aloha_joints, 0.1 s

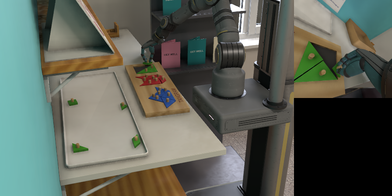R joints 103 39 37 97 3 21 -43, 267 -471 52, 0 0 -100, 78 -62 0, 6, tips 13 30 105, 20 49 105, 5 48 105. Torso joints 510. Base. Camera 729 1294 736, -22 -87 -44, -96 26 -3
[1.796, 0.674, 0.638, 1.689, 0.058, 0.365, -0.753, 0.08, 0.013, 0.030, 0.105, 0.020, 0.049, 0.105, 0.005, 0.048, 0.105, 0.510, 0.000, 0.000, 0.000]

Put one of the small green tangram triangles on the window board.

[1.793, 0.694, 0.633, 1.694, 0.054, 0.343, -0.760, 0.05, 0.013, 0.032, 0.104, 0.019, 0.049, 0.105, 0.005, 0.048, 0.105, 0.510, 0.000, 0.000, 0.000]
